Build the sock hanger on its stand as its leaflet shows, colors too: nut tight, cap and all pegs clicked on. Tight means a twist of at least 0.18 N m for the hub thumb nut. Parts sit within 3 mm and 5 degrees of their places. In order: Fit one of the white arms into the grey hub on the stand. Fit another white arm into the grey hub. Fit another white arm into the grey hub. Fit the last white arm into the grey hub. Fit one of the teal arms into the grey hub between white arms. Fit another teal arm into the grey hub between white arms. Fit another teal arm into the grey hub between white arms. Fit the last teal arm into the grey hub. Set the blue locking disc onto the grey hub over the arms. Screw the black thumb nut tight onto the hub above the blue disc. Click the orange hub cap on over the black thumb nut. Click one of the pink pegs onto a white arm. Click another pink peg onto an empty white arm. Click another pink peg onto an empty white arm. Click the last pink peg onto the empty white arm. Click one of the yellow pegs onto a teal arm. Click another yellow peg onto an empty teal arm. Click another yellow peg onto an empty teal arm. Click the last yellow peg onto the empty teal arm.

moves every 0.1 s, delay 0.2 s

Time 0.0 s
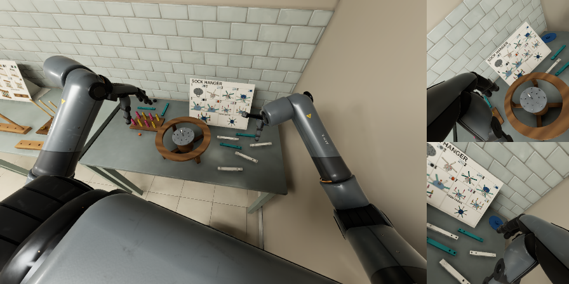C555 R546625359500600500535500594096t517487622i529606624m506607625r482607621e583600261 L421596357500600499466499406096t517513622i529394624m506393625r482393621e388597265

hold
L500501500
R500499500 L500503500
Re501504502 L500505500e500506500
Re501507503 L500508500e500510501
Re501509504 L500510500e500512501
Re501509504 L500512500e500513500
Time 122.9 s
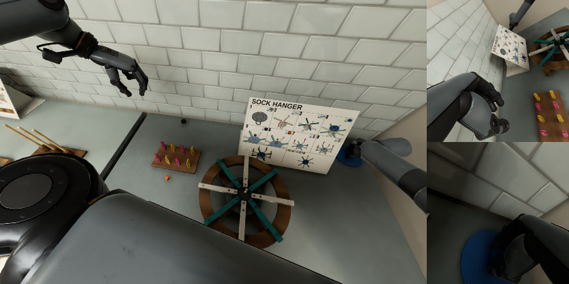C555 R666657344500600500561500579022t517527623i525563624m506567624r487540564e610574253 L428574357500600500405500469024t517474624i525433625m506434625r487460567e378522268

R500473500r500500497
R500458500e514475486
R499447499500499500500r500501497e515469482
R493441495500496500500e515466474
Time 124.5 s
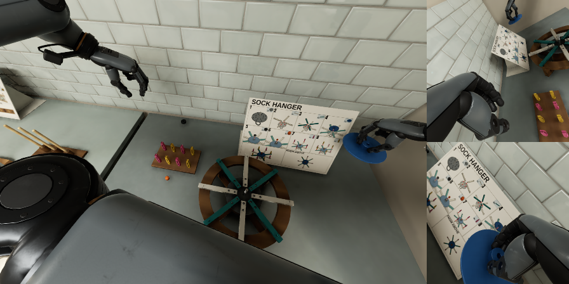C555 R622600319501600500476500597021t517528623i525563625m506567625r486543556e618532209 L428574357500600500405500469024t517474624i525433625m506434625r487460567e378522268

R451491479499468501500
R451493480499469501500
R452494481499469501500
R452495482500468501500
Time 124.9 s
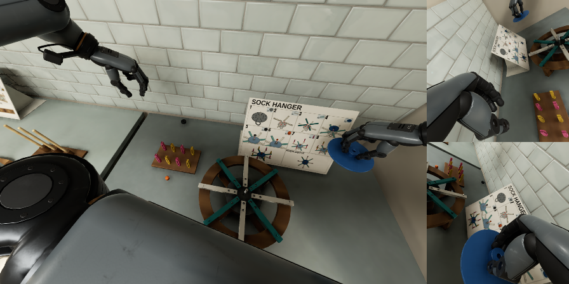C555 R600595309501600500434501575021t517528623i525563625m506567625r486543556e616528206 L428574357500600500405500469024t517474624i525433625m506434625r487460567e378522268

R453495483500468501500
R454497484499468501500
R454499486499468501500e506510526
R455500487500469501500e505513531
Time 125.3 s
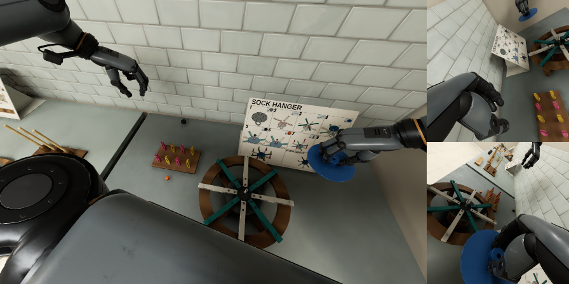C555 R580593301501600501407501537021t517528623i525563625m506567625r486543556e617529209 L428574357500600500405500469024t517474624i525433625m506434625r487460567e378522268

R455501488500469500500t500517495m500490496e506518533
R456503489500469500500e504519540
R457505490499469500500e501519545
R458506491500469500500 L500500500
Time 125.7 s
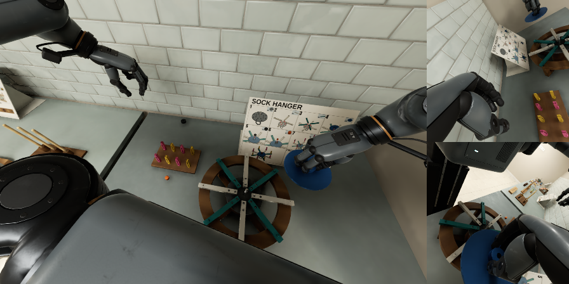C555 R560593295501600500400501490021t517528623i525563625m506567625r486543556e620535221 L428573357500600500405500469024t517474624i525433625m506434625r487460567e378522268

R458508492500469501500
R459511494500470501500
R460514496500470500500
R463520497500472500500e473520552
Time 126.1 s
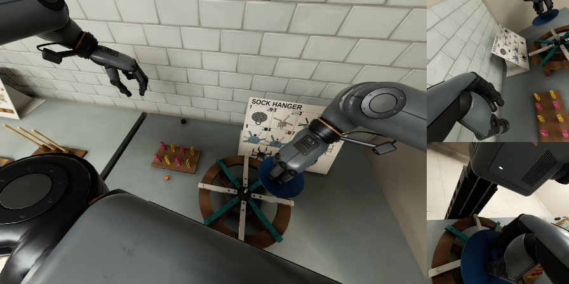C555 R541596291500600500416500446021t516528623i525563625m506567625r486543556e618544242 L428574357500600500405500469024t517474624i525433625m506434625r487460567e378522268

R467524498500474500500e472518545
R477526500500482500500e478517530
R487525500500490501500e486513516
R495515499500495501500e494509506
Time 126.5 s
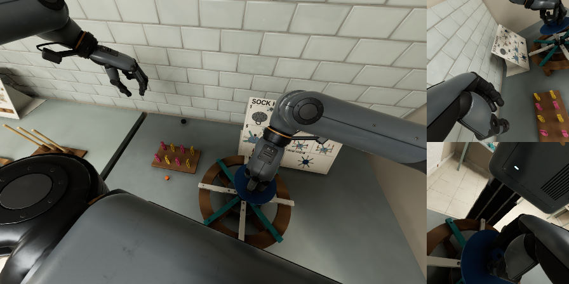C555 R525604290500600500447500415021t516528623i525563625m506567625r486543556e608553264 L428573357500600500405500469024t517474624i525433625m506434625r487460567e378522268

R500504499501499500500
hold
hold
R505504499
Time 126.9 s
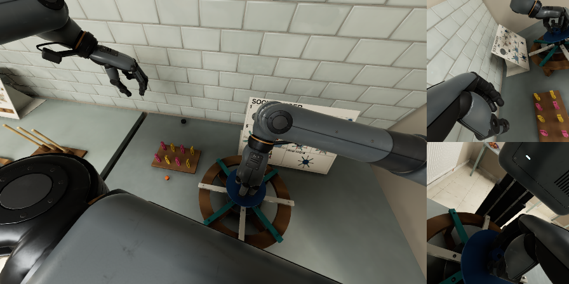C555 R522611290500600500456500410021t516528623i525563625m506567625r486543556e604557269 L428573357500600500405500469024t517474624i525433625m506434625r487460567e378522268

R509508497t502517495
R507508496
R501507497
R498506499
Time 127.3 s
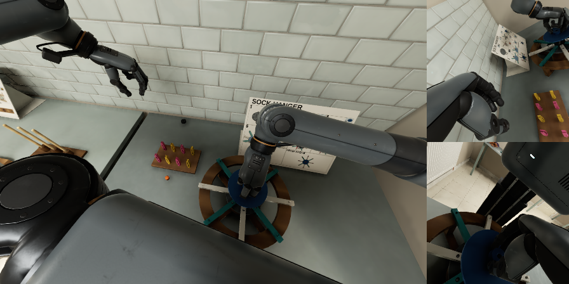C555 R524613289500600500455500411021t516528623i525563625m506567625r486543556e606558267 L428573357500600500405500469024t517474624i525433625m506434625r487460567e378522268

R497505499
R498504499
R500505500
hold
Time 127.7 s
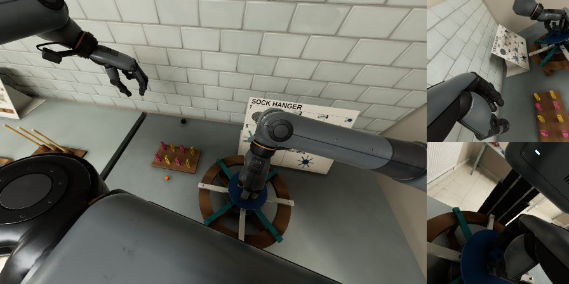C555 R524616288500600500455500411021t517527623i525563625m506567624r486543556e606559267 L428573357500600500405500469024t517474624i525433625m506434625r487460567e378522268

hold
hold
R500506500
R500513500
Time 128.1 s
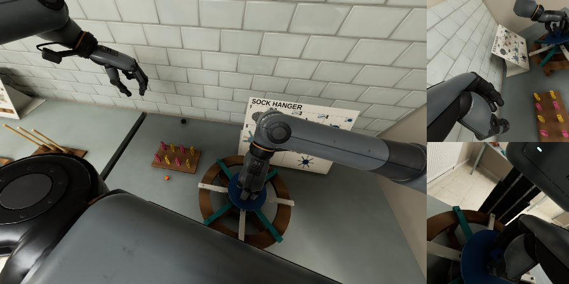C555 R524617288500600500455500411021t517527623i525563625m506567624r486543556e605560267 L428573357500600500405500469024t517474624i525433625m506434625r487460567e378522268

R500517500
R500516500
R500513499
R500511500
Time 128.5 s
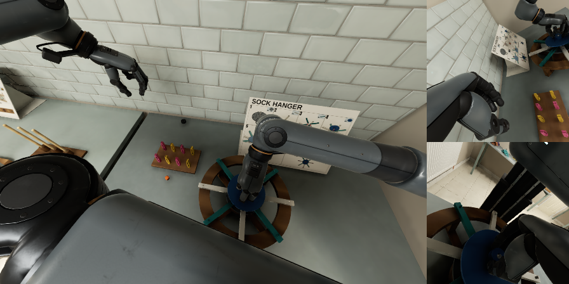C555 R524622289500600500455500411021t517527623i525563625m506567624r486543556e605562266 L428573357500600500405500469024t517474624i525433625m506434625r487460567e378522268

R500508500
R500505500
hold
hold
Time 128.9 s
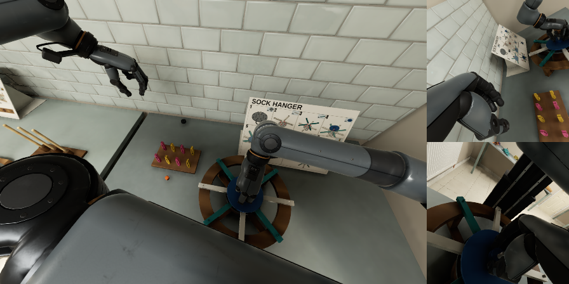C555 R524627288500600500455500411021t517527623i525563625m506567624r486543556e604565266 L428573357500600500405500469024t517474624i525433625m506434625r487460567e378522268

R500502500t501509498i500496499m500495498
Rt500501500i500500501m500499500
Rt500499500i500501500m500501500
Rt500499500i500502500m500502500
Rt500499500i500503500m500502500
Rt500497500i500504500m500503500
Rt500493500i501512500m500506500r500499504
Rt500492500i501513500m500504500r500498506
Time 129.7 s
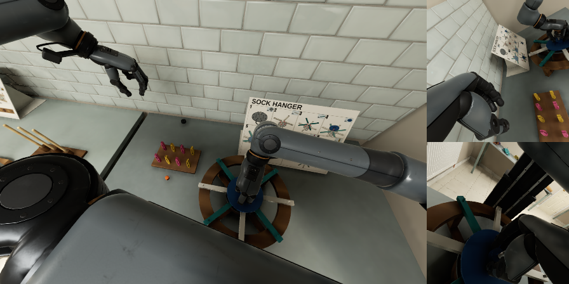C555 R523627289500600500455500411025t517525624i525564624m506569624r486543556e604565266 L428573357500600500405500469024t517474624i525433625m506434625r487460567e378522268

Rt500492500i501512500r500498507
Rt500494500i501508500r500499505
R502496499r500500504 L500503500t500504500i500496500m500496500
R503487499500501500500t500500501i500502500r500500503e503491499 L501508501500499500500t500507500i501493500m500492500
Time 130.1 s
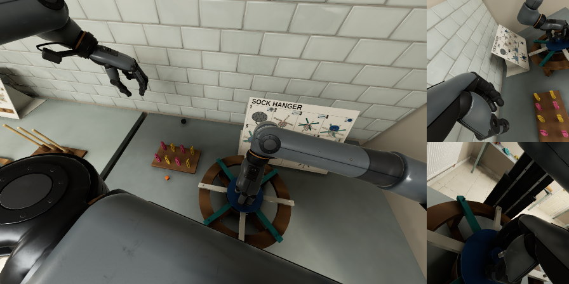C555 R524627289500600500455500411039t517519623i526575624m506574624r487540562e604565266 L428573357500600500405500469024t517474624i525433625m506434625r487460567e378522268

R510476500500506500500t500504500m500499500e511483491 L502520504500496500500
R521469499500513500500t501511499i500496500m500496499r500500499e521478476 L504536508500490500500
R534470498500520500500t500502500i500496501m500501500r500500501e528474460 L508545514500483500500
R543474497499525500500i500496500m500502500r500500501 L511545521500475501500
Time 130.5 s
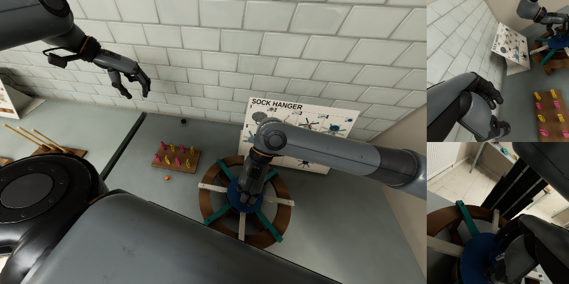C555 R526621288500600500452500412043t517517624i527579624m506574624r487540567e607561264 L428578358500600500406500467036t517479624i526427625m506427625r487460567e378522269

R547478497499528500500i500497500r500500501 L513540525501471501500
R547482498499528500500t500499500 L513532525501470500500
R545486498500527500500 L512526525501471500500
R544487498500527500500 L512523525502471500500
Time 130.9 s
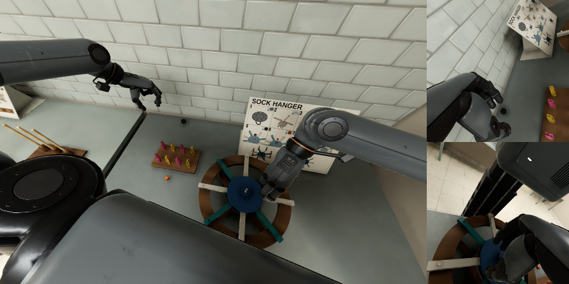C555 R543609287500600500424500435038t517520624i526575624m506574624r487540567e618549243 L432597366499600499422498437038t517481624i526426625m506426625r487460567e379522275

R543488498499527500500 L514521524502472499500
R545488499499528500500 L514521525502471499500
R547488499500528500500 L513521527501469500500
R548488498500528500500 L513522528501469500500
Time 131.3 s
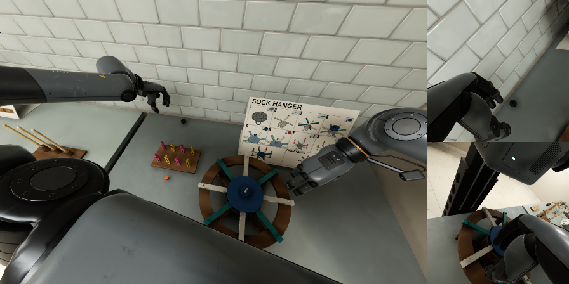C555 R562603286500600500404500471038t517520624i526574624m506574624r487540567e620537219 L437607377500600498456499410038t517481624i526426625m506426625r487460567e381525286

R548488497500529500500 L514523528501469501500
R547487497500529500500 L513524528501469501500e520529539
R548486498499529500500 L513527528501468500500
R548486498499528500500 L513533528501469501500
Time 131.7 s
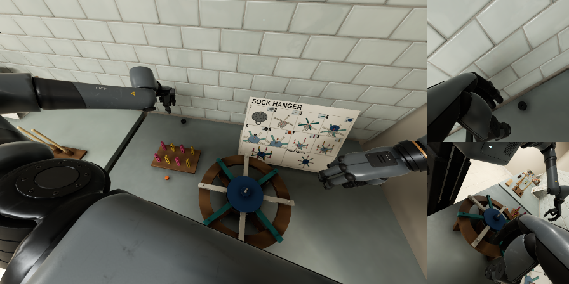C555 R583598285500600500401500515038t517520624i526574624m506574624r487540567e614524202 L443617388500600498500498400038t517481624i526426625m506426625r487460567e385537301

R547485498500528500500e486489482 L513540526501470501500
R547481498500529500500 L511546523501475501500
R546477498500528500500 L508548517501481501500
R541472497500525499500 L504541509501489500500e525524513
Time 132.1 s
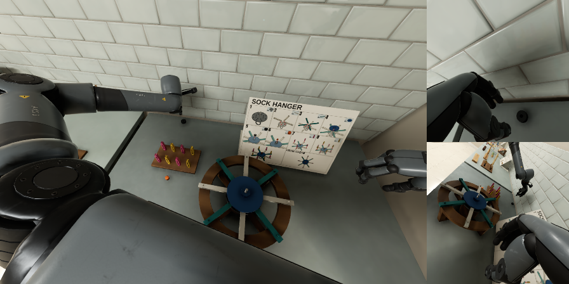C555 R604592284500600500417500556038t517520624i526574624m506574624r487540567e607517192 L448632400501600499544499410038t517481624i526426625m506426625r487460567e398552317

R533469498500521499500 L501529503501495500500e514514506
R521471499500513500500 L499513501e505508501
R510477500500506500500
R503487500
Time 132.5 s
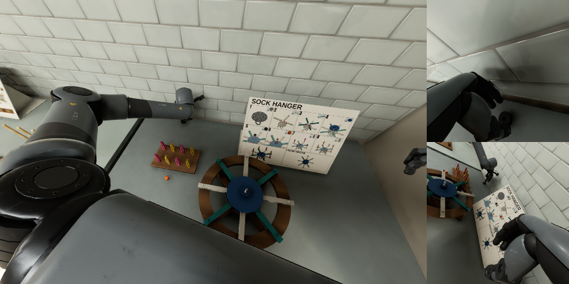C555 R622580283500600500444500583038t517520624i526574624m506574624r487540567e601514187 L451649405501600499560499420038t517481624i526426625m506426625r487460567e409563323

R501497499 L501500500
R500500500
hold
L499502500
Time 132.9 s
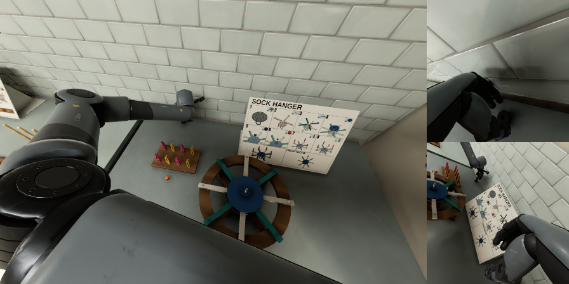C555 R624574283500600500449500586038t517520624i526574624m506574624r487540567e600513187 L451650405500600500560500420038t517481624i526426625m506426625r487460567e410564323

L495509501
L493514501501499501500
L495515500
L499513500
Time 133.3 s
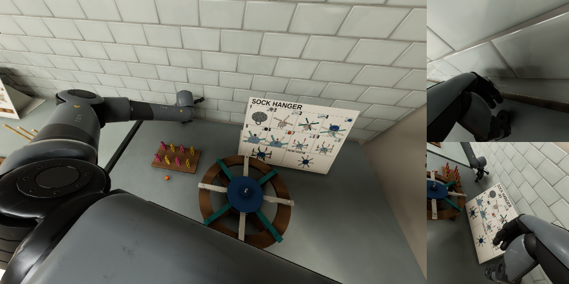C555 R624574283500600500448500586038t517520624i526574624m506574624r487540567e600513187 L450652405500600500560499420038t517481624i526426625m506426625r487460567e410565323

L499510500
L500507500
R500500499 L500505500
L500505499
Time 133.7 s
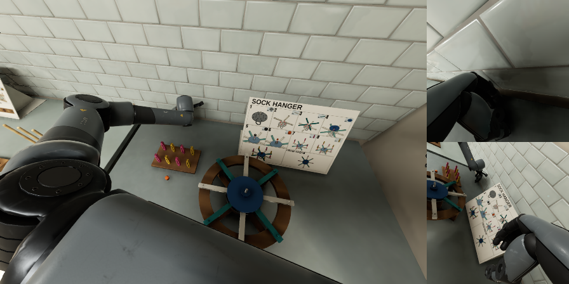C555 R624574283500600500448500586038t517520624i526574624m506574624r487540567e600513187 L449658405500600500561501421038t517481624i526426625m506426625r487460567e411568323

Lt501499499
Lm500501499
hold
hold
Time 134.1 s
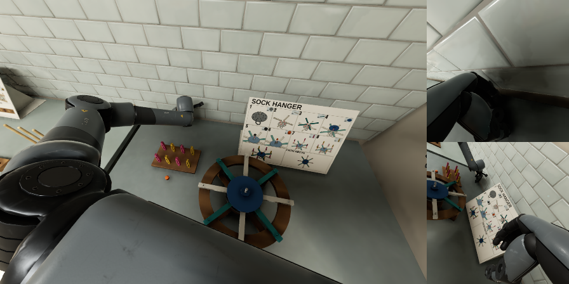C555 R624574283500600500448500586038t517520624i526574624m506574624r487540567e600513187 L449658406500600501561501421038t516481624i526426625m506426625r487460567e411569323

L500503499t501496500i500505500m500503500
L500501499t501495501m500504501
Lt500496500i499506499m500504500
L499501500t500496500i499506500m500505500
L499501500t500495500i500505500m500505500
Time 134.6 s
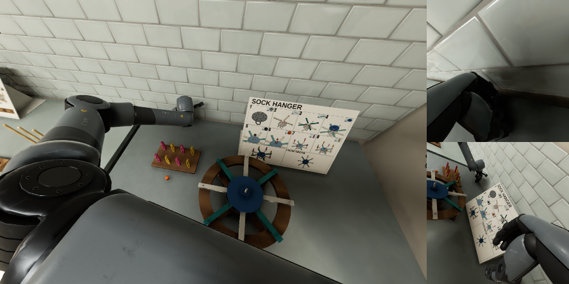C555 R624574283500600500448500586038t517520624i526574624m506574624r487540567e600513187 L449658405500600501561501421032t517479624i526430625m506429625r487460567e411568323

Li500504500m500505500
Lt500495500i499506500m500505500
Lt500499500m500500499
Li499505500m500499500
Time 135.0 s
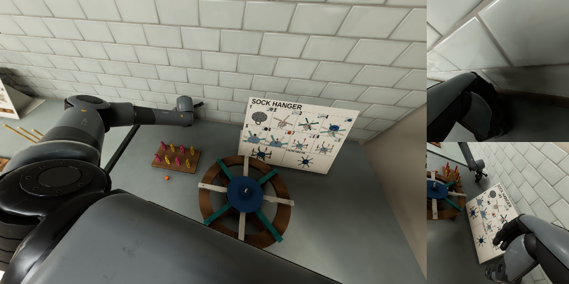C555 R624574283500600500448500586038t517520624i526574624m506574624r487540567e600513187 L449658405500600501561501421024t517476624i525436625m506435625r487460567e411568323

R499500501 L499501500t501491498i500502499m500504499r500500499
Lt501483496i500505498m500508498r500500497
R500500501 L499500500t502478494i499508497m500510497
R501500500 L500496500t501482495m500508497r500500497
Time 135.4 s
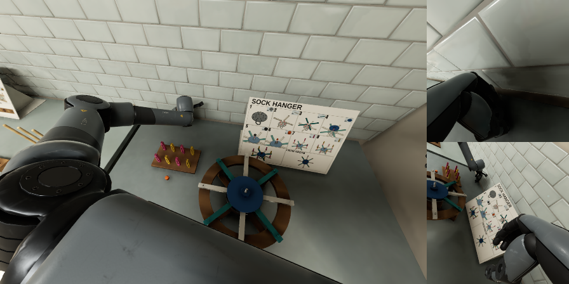C555 R624574283500600500448500586038t517520624i526574624m506574624r487540567e600513187 L448658405500600501561501421021t517475624i525439625m506435625r487460566e411568323

L501487500t501487497i500506498m500507497r500500497
L501477500m500508497r500500497
L501464498r500500497e489478499
L502453495r500500497
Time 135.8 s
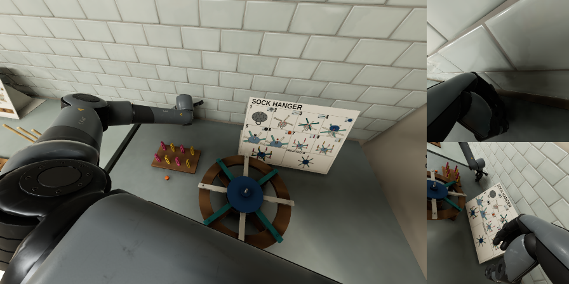C555 R624574283500600500448500586038t517520624i526574624m506574624r487540567e601513187 L449654405499600501561501421019t517473624i525439625m506435625r487460562e410567322

L504445490
L506440486t501484496i499507498m500509497r500499498
L508439482t501482495i499508497m500510496
L510440479r500499499e488470491
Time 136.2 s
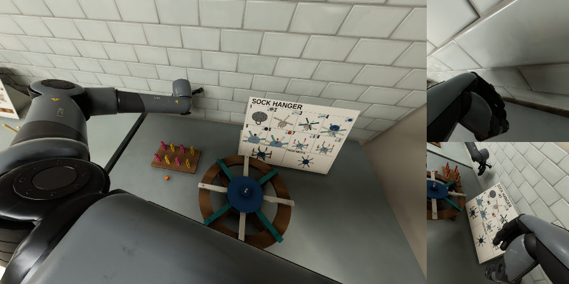C555 R624574283500600500448500586038t517520624i526574624m506574624r487540567e601513187 L450633402500600501561501421020t517473624i525439625m506435625r487460559e404557321

L510440480r500499499
L508439482r500499499
L505442487
L503447492
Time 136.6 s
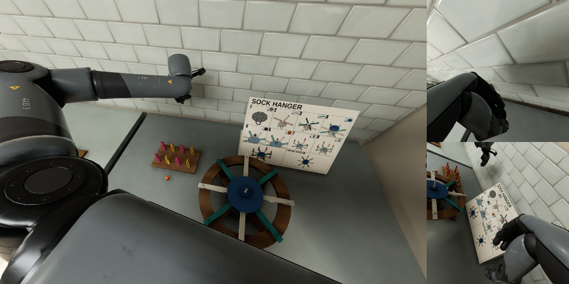C555 R624574283500600500448500586038t517520624i526574624m506574624r487540567e601513187 L454607394500600501561501421019t516473624i525439624m506436625r487458557e399545317

L502456496
L501468499
L501483500t502484496i500506498m500509497
Lt501487497i500505499m500508497
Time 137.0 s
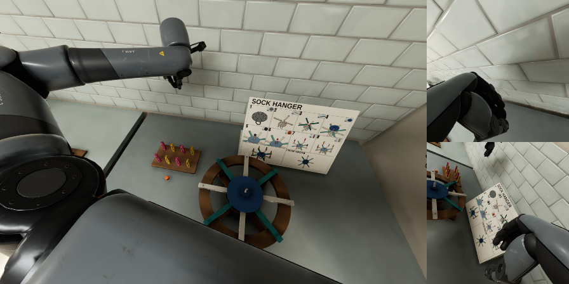C555 R624574283500600500448500586038t517520624i526574624m506574624r487540567e601513187 L455586390500600501561501421019t516473624i525439624m506436625r486458557e397537315

L500500500
hold
Li500506498
hold
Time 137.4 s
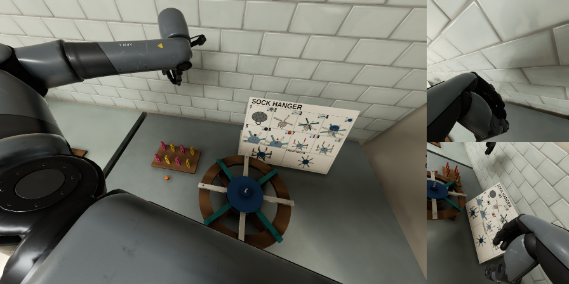C555 R624574283500600500448500586038t517520624i526574624m506574624r487540567e601513187 L455583390500600501561501421020t517473624i525439625m506435625r486458557e397536315

B499500497
B496500489
B491500475
R500499497 L501499498 B486500461
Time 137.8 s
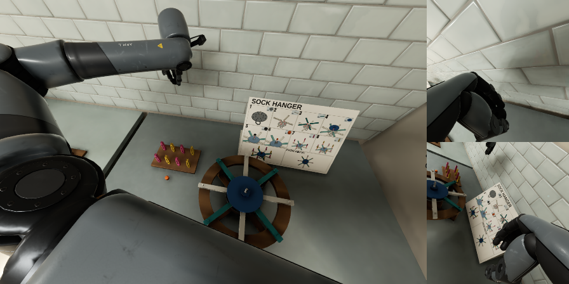C555 R624574283500600500448500586038t517520624i526574624m506574624r487540567e601513187 L455583390500600500561500421020t517474624i525439625m506436625r486458557e397536314

L502498497 B481501450
B477501441
R500500497 L501498498500501500500 B475501434
B473502429
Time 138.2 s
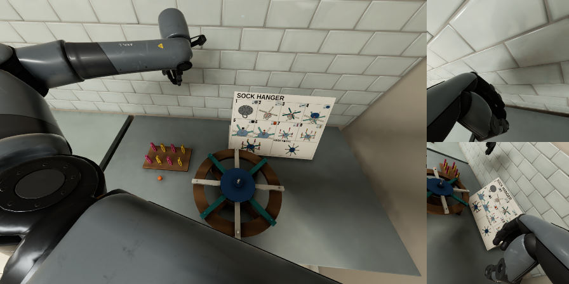C555 R624574283500600500448500586038t517520624i526574624m506574624r487540567e602513190 L456584390500600500561500421020t517474624i525439625m506436625r486458557e395536313

R499499500500501500500 B472502425
L500500500 B471502425
R500500499 B472502427
B473502429
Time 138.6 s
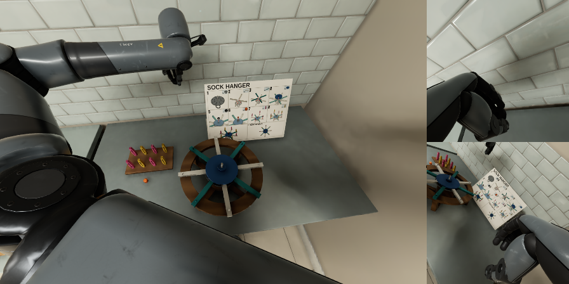C555 R624574283500600500449500586038t517520624i526574624m506574624r487540567e602513191 L456583390500600500561500420020t517474624i525439625m506436625r486458557e395536313

B475502435
B478501445
B482501456
L498501501 B487501466
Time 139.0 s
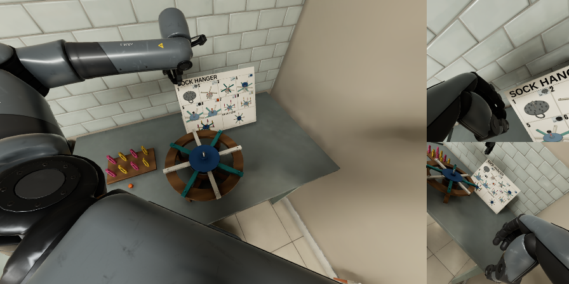C555 R625574283500600500449500586038t517520624i526574624m506574624r487540567e601513190 L456583391500600500561500420020t517474624i525439625m506436625r486458557e396537314

R499500503 B491501476
L499501502e500496499 B495500489
R499500503500499500500 L498501501 B494500505
B485500522
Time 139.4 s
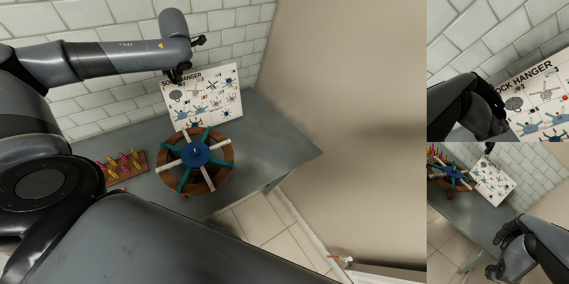C555 R624574283500600500449500586038t517520624i526574624m506574624r487540567e600513188 L456583391500600500561500420020t517474624i525439625m506436625r486458557e397536315

R498499500 L497500499500499500500 B473499540
R496497496 B462498556
L495496495 B455497565
R497498497 L496498496 B453497567
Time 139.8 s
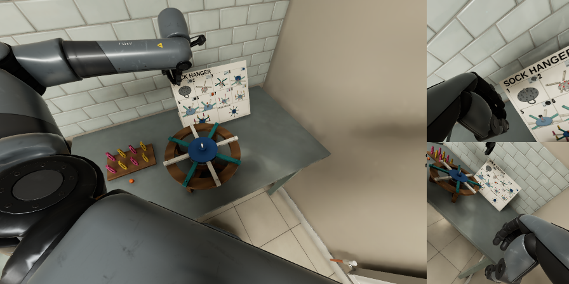C555 R624574283499600500448500586038t517520624i526574624m506574624r487540567e599513185 L455584390499600500561500421020t517474624i525439625m506436625r486458557e399535317

B454497564
B459498557
B468498544
L503500501 B480499527
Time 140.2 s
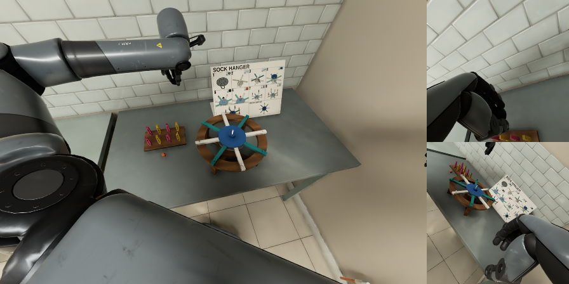C555 R624573284500600500448500586038t517520624i526574624m506574624r487540567e601513187 L455583390500600500561500421020t517474624i525439625m506436625r486458557e401535319

R502501501 B492500510
R503502502 L504502504
hold
R502501501
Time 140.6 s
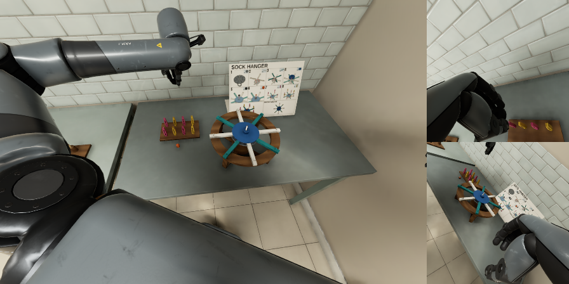C554 R624573283500600500448500586038t517520624i526574624m506574624r487540567e601513188 L455583390500600501561500421020t517474624i525439625m506436625r486458557e398535315

hold
hold
L499499499
hold
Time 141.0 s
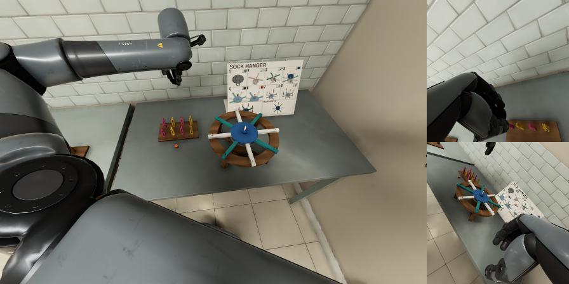C555 R624574283500600500448500586038t517520624i526574624m506574624r487540567e600513187 L455583390500600500561500421020t517474624i525439625m506436625r486458557e397535315

hold
hold
L503503498500501500500
L509508495500502500500
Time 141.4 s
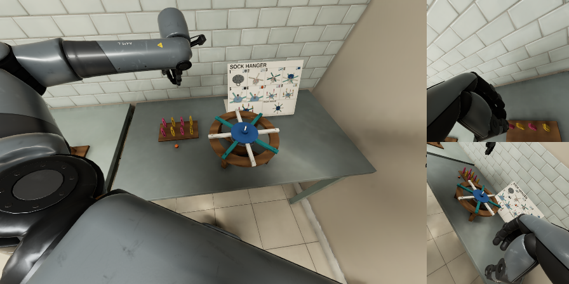C555 R624574283500600500448500586038t517520624i526574624m506574624r487540567e600513186 L455583390500600500561500421020t517474624i525439625m506436625r486458557e397535314

L524514490500505500500
L539518485500508500500
L551518480500510500500
L557515477500511500500e524509519
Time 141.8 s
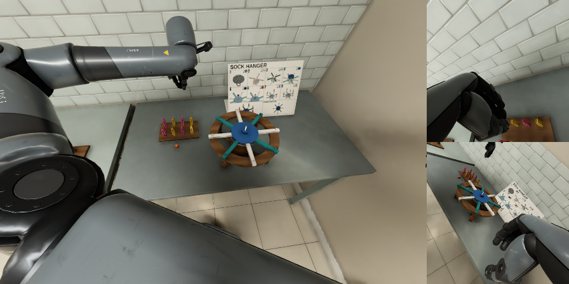C555 R624574283500600500448500586038t517520624i526574624m506574624r487540567e601513187 L463588387500600500557500418020t517474624i525439625m506436625r486458557e399537316

L559513475500512500500
L559511476500512500500m500509496
L560511476500512499500t501485496i500506498m500510496
L559511476500512499500t501483495i500507497m500511495e538512517
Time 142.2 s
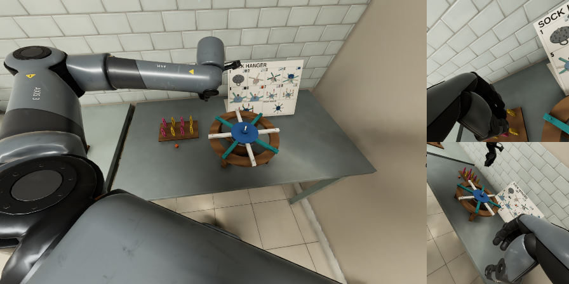C555 R624574283500600500448500586038t517520624i526574624m506574624r487540567e600513187 L487594377499600500542501409020t517474624i525439625m506436625r486458557e409542324

Re500499500 L559513476499512500500t501482495i500508497e541509515
L558514477500512500500e544510512
L554517478500511499500t501484496i500506499m500510496e540513508
L547518481500510499500t501482495i500507498e537510505
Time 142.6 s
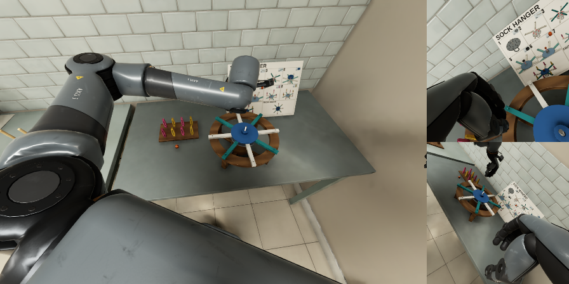C555 R624574283500600500448500586038t517520624i526574624m506574624r487540567e601513187 L514600367499600500525500403019t517474624i525439624m506436624r486458557e427547332

L532521486500507499500
L518519492500504499500
L507513497
Lt501487497i500504499m500508497
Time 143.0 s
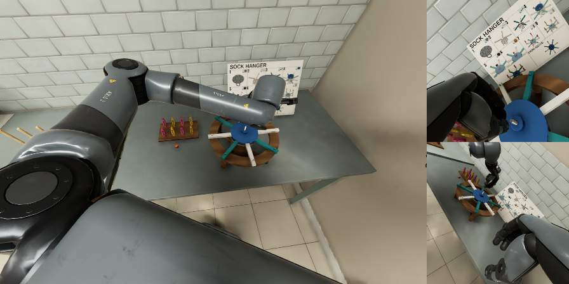C555 R624574283500600500448500586038t517520624i526574624m506574624r487540567e600513187 L531608359500600500512500401019t517474624i525439624m506436624r486458557e442552334

hold
hold
Li500505498
L500500500e499509499
